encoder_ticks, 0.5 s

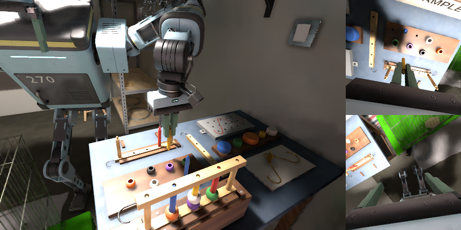R joints 144 1 -66 94 113 -112 101, 362 47 1080, 0 0 -100, 0 -100 0, 110. L joints 4 125 17 107 115 -66 42, 477 418 877, 1 1 -100, 28 -96 -1, 10. Torso joints 304. Base. Camera 867 341 1153, -85 19 -48, 18 98 5
3681,2065,1302,3116,3336,775,3200,110,2090,3474,2245,3264,3360,1296,2531,10,304,0,0,2048

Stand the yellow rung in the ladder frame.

3681,2064,1302,3115,3336,775,3200,110,2116,3491,2230,3440,3309,1363,2698,7,304,0,0,2048
